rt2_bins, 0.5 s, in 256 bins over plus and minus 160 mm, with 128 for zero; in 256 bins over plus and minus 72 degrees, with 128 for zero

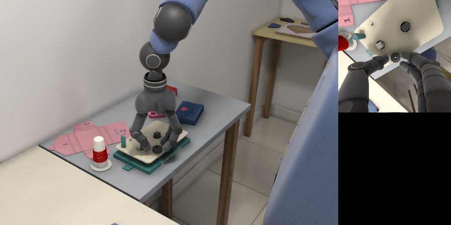R 501 138 70, 0 -1 -100, -63 -78 1, 28, tips 0 -26 176, 15 25 178, -15 25 178. Camera -22 822 653, 50 -71 -49, -82 -58 1

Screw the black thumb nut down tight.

0 126 128 128 128 129 224 207 128 128 128 128 128 128 128 128 128
